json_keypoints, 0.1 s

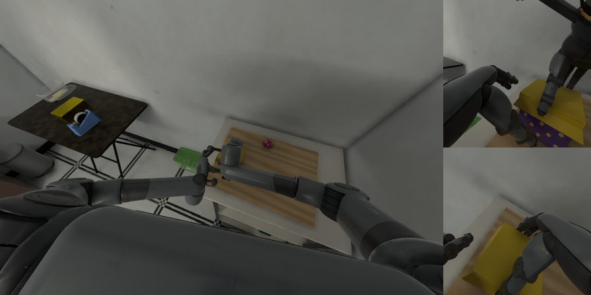R 522 44 946, 9 11 -99, 97 -24 6, 96, tips 18 -25 116, 28 100 123, 6 99 123, -17 99 120. L 463 108 930, 61 -49 -62, -75 -60 -27, 96, tips 17 13 122, 29 -106 123, 6 -107 124, -13 -40 66. Base. Camera 119 13 1599, 54 10 -84, 19 -98 0
{"right": {"points": [511.5, 30.8, 1064.6, 466.0, 57.9, 942.3, 578.4, 29.9, 949.3], "thumb": [17.9, -24.9, 116.0], "index": [28.5, 99.5, 123.0], "middle": [5.6, 99.5, 123.3], "ring": [-17.2, 98.5, 120.4]}, "left": {"points": [388.9, 166.8, 1004.5, 418.9, 72.9, 914.8, 506.2, 142.5, 946.0], "thumb": [17.1, 13.1, 121.5], "index": [29.1, -106.2, 123.4], "middle": [5.6, -106.6, 124.2], "ring": [-13.1, -40.0, 66.4]}, "base": [0.0, 0.0, 0.000]}

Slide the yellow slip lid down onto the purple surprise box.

{"right": {"points": [511.3, 30.7, 1061.9, 466.9, 57.5, 939.8, 576.3, 30.0, 946.3], "thumb": [17.1, -23.7, 116.0], "index": [27.7, 95.8, 123.8], "middle": [5.6, 97.0, 123.4], "ring": [-17.3, 94.0, 121.1]}, "left": {"points": [389.0, 167.0, 1004.2, 418.9, 73.1, 914.6, 506.3, 142.7, 945.7], "thumb": [17.2, 12.4, 121.9], "index": [28.7, -105.8, 122.9], "middle": [5.6, -106.8, 124.2], "ring": [-13.0, -40.0, 66.3]}, "base": [0.2, 0.0, 0.000]}
